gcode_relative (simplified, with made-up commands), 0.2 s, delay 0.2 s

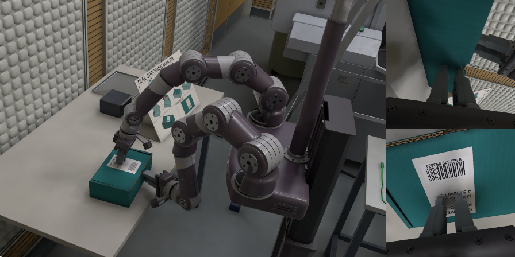R 559 -39 94, 20 -1 -98, 3 100 0, 18. L 446 -24 57, 86 -48 -17, 15 -9 98, 14. Base. Camera 104 1174 1125, 13 -82 -55, -97 -23 11

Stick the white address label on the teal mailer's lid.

T1 G91 G1 X-16.0 Y0.9 Z-0.7 A-0.2 B0.7 C-0.4 S17.9
T2 G91 G1 X0.0 Y0.0 Z0.0 A0.0 B0.0 C0.0 S14.0
